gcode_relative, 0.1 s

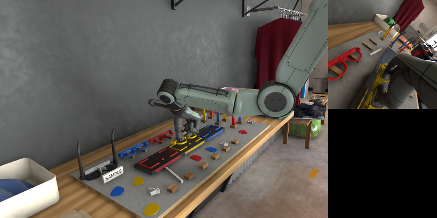R 541 208 46, 1 0 -100, 39 -92 0, 11, tips 22 34 129, 24 75 131, 8 54 76, -14 52 67. Base. Camera -265 715 436, 86 -44 -26, -47 -88 -5

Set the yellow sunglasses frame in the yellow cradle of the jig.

G91 G1 X0.0 Y0.0 Z0.0 A0.0 B0.0 C0.0 S0.0
M100 (thumb) 0.0 -1.5 0.5
M100 (index) 0.0 1.5 1.0
